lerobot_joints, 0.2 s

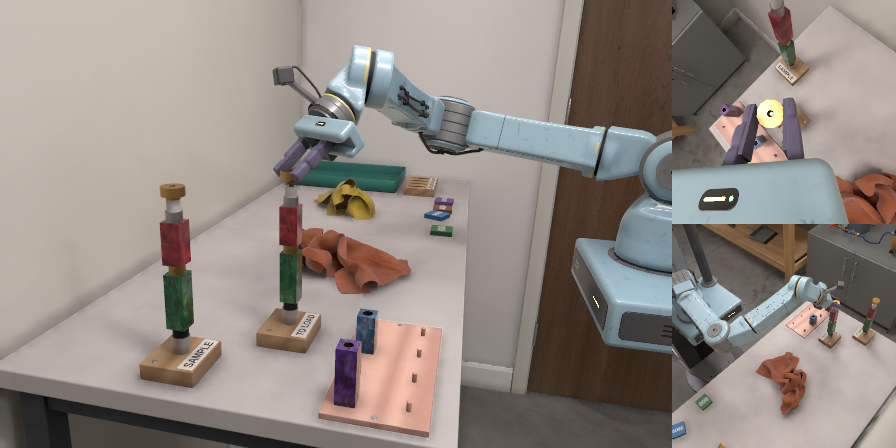R joints 16 86 106 91 94 -69 43, 658 338 252, 45 64 -62, 81 -58 0, 28. Torso joints 526. Base. Camera 420 1055 399, 21 -93 -29, -97 -23 3
{"j1.pos": 16.0, "j2.pos": 85.8, "j3.pos": 106.4, "j4.pos": 90.8, "j5.pos": 93.7, "j6.pos": -68.6, "j7.pos": 43.5, "grip.pos": 39, "t1.pos": 525.8, "forward.pos": 0.0, "left.pos": 0.0, "turn_left.pos": 0.0}

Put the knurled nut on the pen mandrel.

{"j1.pos": 16.0, "j2.pos": 85.2, "j3.pos": 105.3, "j4.pos": 91.5, "j5.pos": 92.6, "j6.pos": -69.2, "j7.pos": 47.0, "grip.pos": 0, "t1.pos": 526.4, "forward.pos": -0.1, "left.pos": 0.0, "turn_left.pos": 0.0}
